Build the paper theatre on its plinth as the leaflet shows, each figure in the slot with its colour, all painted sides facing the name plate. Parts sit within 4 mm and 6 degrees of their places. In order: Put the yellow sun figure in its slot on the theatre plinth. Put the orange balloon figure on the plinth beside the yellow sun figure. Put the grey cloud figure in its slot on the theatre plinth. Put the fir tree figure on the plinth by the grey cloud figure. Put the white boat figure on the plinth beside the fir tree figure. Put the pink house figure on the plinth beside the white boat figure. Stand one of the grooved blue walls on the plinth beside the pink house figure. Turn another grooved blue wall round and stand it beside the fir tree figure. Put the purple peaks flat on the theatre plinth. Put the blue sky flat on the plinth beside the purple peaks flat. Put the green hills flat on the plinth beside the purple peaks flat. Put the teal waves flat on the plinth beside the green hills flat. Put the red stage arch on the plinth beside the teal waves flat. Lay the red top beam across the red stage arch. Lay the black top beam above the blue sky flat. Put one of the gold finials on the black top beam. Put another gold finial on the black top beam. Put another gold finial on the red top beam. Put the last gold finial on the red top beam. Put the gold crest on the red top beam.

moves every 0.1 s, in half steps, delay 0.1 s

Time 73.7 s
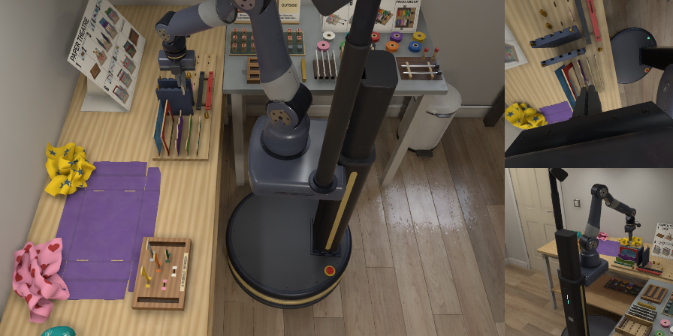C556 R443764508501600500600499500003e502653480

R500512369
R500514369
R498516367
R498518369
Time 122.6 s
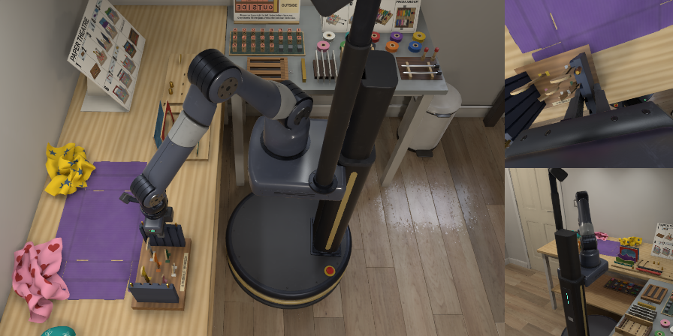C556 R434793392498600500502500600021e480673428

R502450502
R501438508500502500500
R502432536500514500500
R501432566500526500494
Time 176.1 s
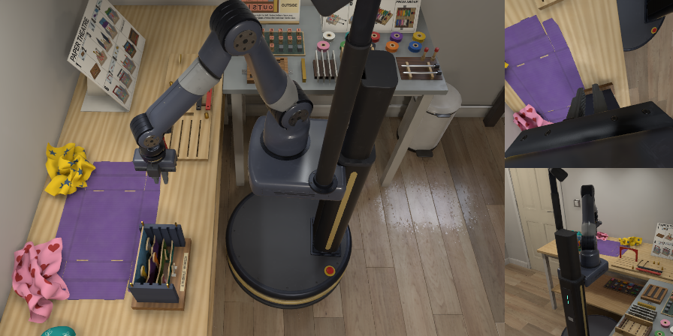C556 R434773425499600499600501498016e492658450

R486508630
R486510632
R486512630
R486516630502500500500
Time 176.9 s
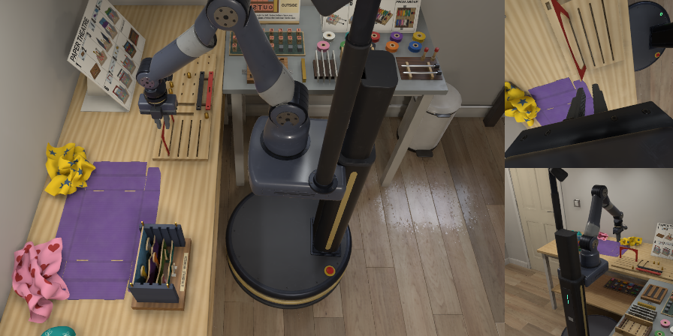C556 R428778481500600499600500499016e487658472

R490536594
R494534559502500500500
R495532529
R499524510
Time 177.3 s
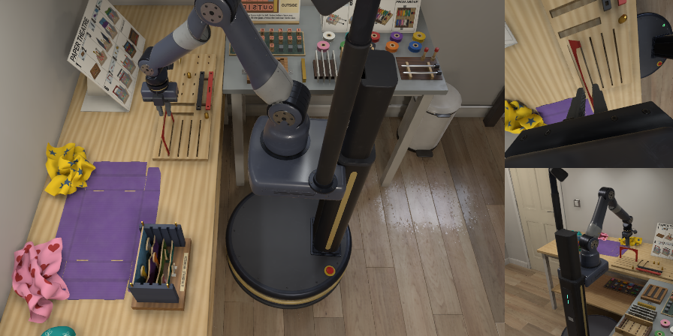C556 R427786498501600499600499499016e480663482

R500514502
R500506500
hold
R502500500
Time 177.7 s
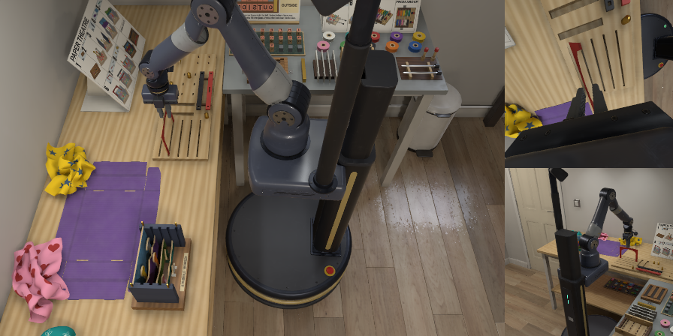C556 R426789499500600500600500499016e478665483

hold
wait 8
R494510499500500498500
R490520499
R496526500
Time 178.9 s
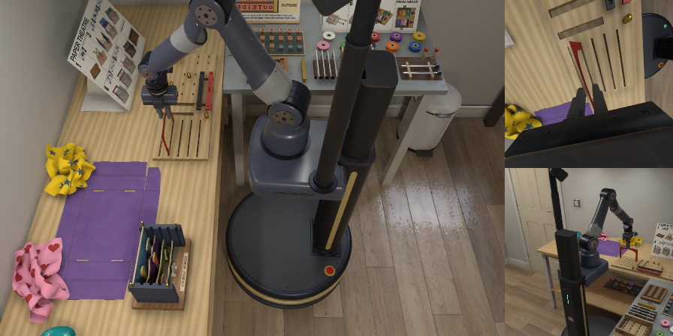C556 R425791498501600500600499499016e477666483

R504524502
R508518501
R508510501
R504504500500500500500
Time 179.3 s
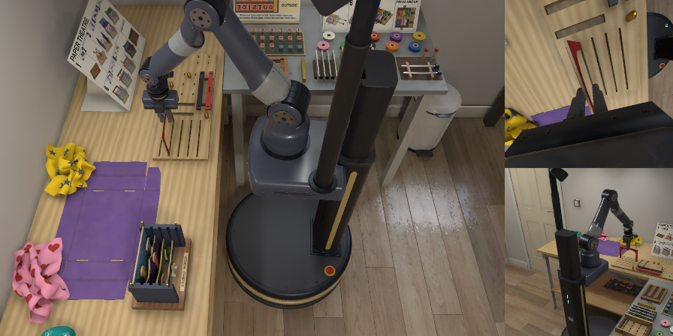C556 R426795499502600500600498499016e473668484

hold
hold
R502498502500500500484
hold
hold
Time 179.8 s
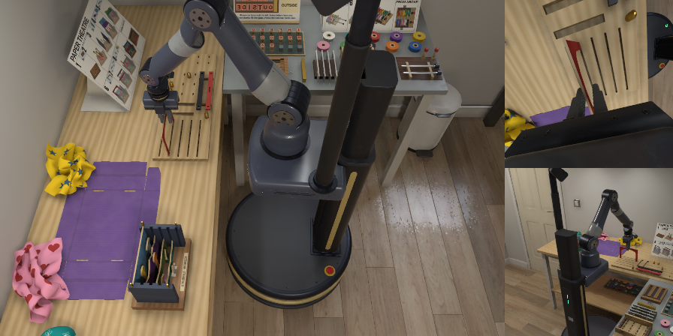C556 R426796499502600500600498499016e473668484

hold
hold
hold
R502484500
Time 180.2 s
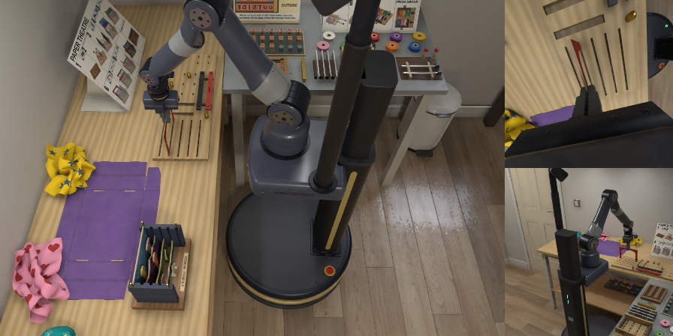C556 R426796499502600500600498499003e473668484

R504468498
R505452491
R506444479
R511436449
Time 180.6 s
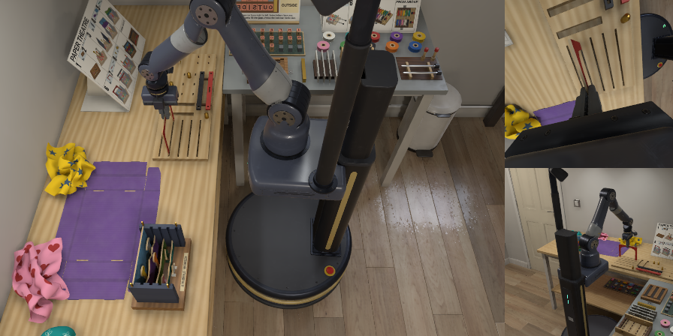C556 R427788497502600500600498499003e477665483

R515434418
R517436400
R518440389
R518446387498500502500
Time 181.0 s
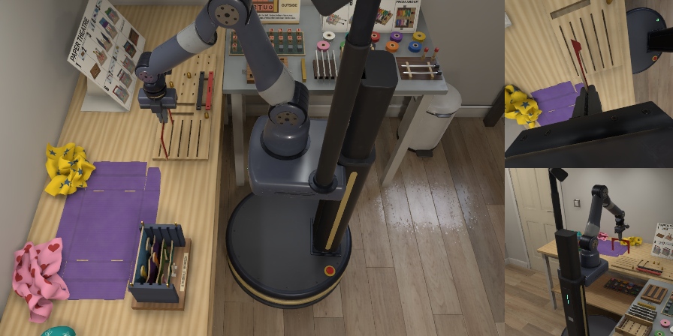C556 R429774479501600500600499499003e488658473

R518450385
R520452383
R519456381
R519458381
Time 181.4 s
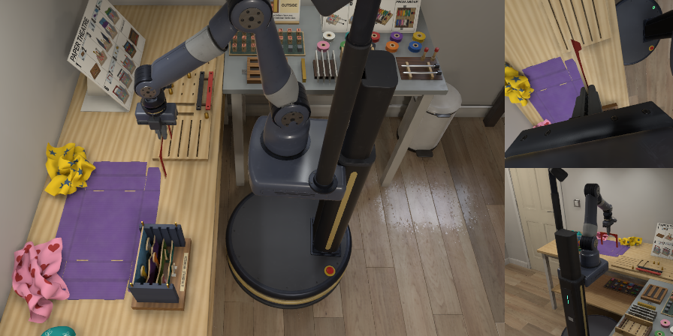C556 R433763453500600501600500499003e499653464

R519460379498502500500
R517462379
R519464379
R519466377
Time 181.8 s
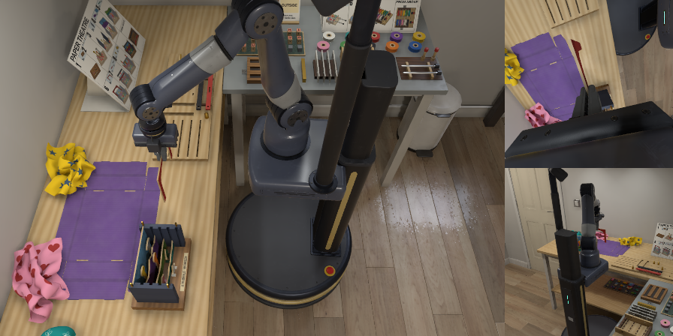C556 R437754427500600501600500498003e503652458

R519468377
R519470375498500500500
R519474375
R521480375500500502500
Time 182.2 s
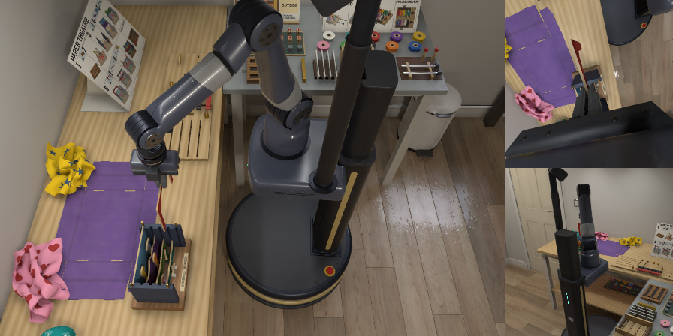C556 R441747400499600501600501498003e503654449

R519488379
R516500390
R513512410
R510522445
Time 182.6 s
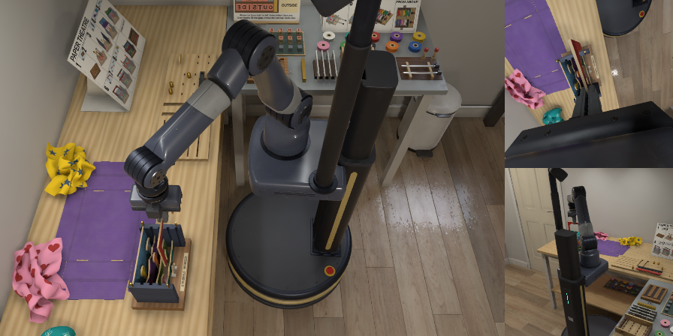C556 R445746374498600501600502498003e499659436

R505528475
R499522494
R500514500
R500506502
